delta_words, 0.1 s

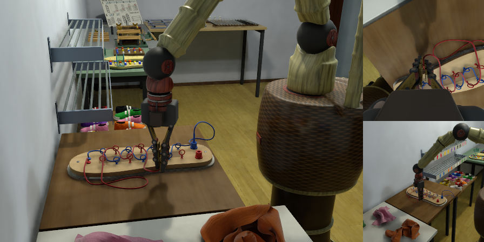R -52 496 942, 1 100 0, -99 0 16, 3. Camera 556, 0 37 93, 100 -1 0

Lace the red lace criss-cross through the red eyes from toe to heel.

R left 4 away 13 ccw 12 close 3
